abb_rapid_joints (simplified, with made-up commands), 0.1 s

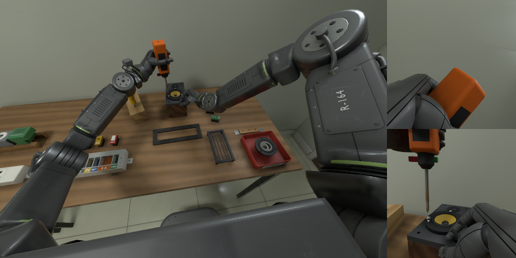R joints 114 21 -147 103 163 33 10, 604 -28 108, 24 66 -71, 96 -8 25, 4, tips 13 27 105, 13 51 105, 5 37 62, -8 34 55, -18 33 50. L joints 57 27 -49 82 114 -11 27, 659 2 296, 7 -99 7, -97 -9 -21, 26, tips 20 -3 104, 17 -44 99, 4 -38 92, -9 -36 91, -24 -43 90. Torso joints 660. Base. Camera 126 -11 522, 59 -9 -80, -15 -99 0
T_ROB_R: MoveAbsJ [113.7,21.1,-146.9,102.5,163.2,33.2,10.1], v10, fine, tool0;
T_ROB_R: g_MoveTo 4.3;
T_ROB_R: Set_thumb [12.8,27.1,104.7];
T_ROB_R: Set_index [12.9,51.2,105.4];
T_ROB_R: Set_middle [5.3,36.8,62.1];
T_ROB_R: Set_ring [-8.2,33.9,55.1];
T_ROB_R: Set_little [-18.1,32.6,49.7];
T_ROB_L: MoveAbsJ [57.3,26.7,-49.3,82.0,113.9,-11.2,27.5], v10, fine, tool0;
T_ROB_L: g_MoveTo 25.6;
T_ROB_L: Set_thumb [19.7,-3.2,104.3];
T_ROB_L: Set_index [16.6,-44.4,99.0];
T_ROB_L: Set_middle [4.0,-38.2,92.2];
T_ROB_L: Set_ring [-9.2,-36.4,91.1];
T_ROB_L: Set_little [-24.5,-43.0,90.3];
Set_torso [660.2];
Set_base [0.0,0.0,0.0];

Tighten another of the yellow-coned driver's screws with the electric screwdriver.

T_ROB_R: MoveAbsJ [113.1,20.8,-147.0,102.1,163.4,32.7,10.2], v40, fine, tool0;
T_ROB_R: g_MoveTo 3.6;
T_ROB_R: Set_thumb [12.8,27.2,104.7];
T_ROB_R: Set_index [12.0,49.2,105.4];
T_ROB_R: Set_middle [5.3,36.8,62.0];
T_ROB_R: Set_ring [-8.2,34.0,55.2];
T_ROB_R: Set_little [-17.9,32.7,49.8];
T_ROB_L: MoveAbsJ [57.3,26.4,-48.9,81.4,114.0,-12.1,26.9], v30, fine, tool0;
T_ROB_L: g_MoveTo 10.3;
T_ROB_L: Set_thumb [13.2,-10.1,105.0];
T_ROB_L: Set_index [16.8,-29.4,91.3];
T_ROB_L: Set_middle [5.6,-28.7,82.1];
T_ROB_L: Set_ring [-7.6,-25.7,81.2];
T_ROB_L: Set_little [-17.0,-34.0,85.0];
